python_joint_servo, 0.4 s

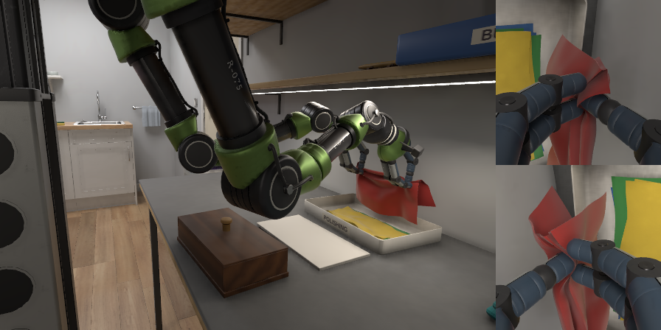R joints -18 21 91 -27 -47 -153, 726 -74 946, 48 -3 -88, -88 4 -48, 0, tips 0 -12 144, 12 0 145, -12 1 146. L joints -13 20 91 -14 -44 -166, 737 97 948, 48 -2 -88, 88 -5 48, 0, tips 0 9 144, 12 -3 146, -12 -2 146. Torso joints 617. Base. Camera 6 -589 1147, 44 88 -20, 90 -45 1
right.servo_j([-0.318, 0.358, 1.583, -0.478, -0.828, -2.667])
right.gripper.move(0.000)
right.move_thumb(0.000, -0.012, 0.144)
right.move_index(0.012, 0.000, 0.145)
right.move_middle(-0.012, 0.001, 0.146)
left.servo_j([-0.234, 0.354, 1.592, -0.249, -0.765, -2.899])
left.gripper.move(0.000)
left.move_thumb(0.000, 0.009, 0.144)
left.move_index(0.012, -0.003, 0.146)
left.move_middle(-0.012, -0.002, 0.146)
torso.move(0.617)
base.move(0.000, 0.000, 0.000)

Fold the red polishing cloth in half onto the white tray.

right.servo_j([-0.307, 0.388, 1.481, -0.482, -0.778, -2.644])
right.move_thumb(0.000, 0.010, 0.133)
right.move_index(0.012, -0.015, 0.137)
right.move_middle(-0.012, -0.016, 0.136)
left.servo_j([-0.228, 0.384, 1.486, -0.256, -0.706, -2.883])
left.move_thumb(0.000, -0.012, 0.132)
left.move_index(0.012, 0.014, 0.136)
left.move_middle(-0.012, 0.015, 0.136)
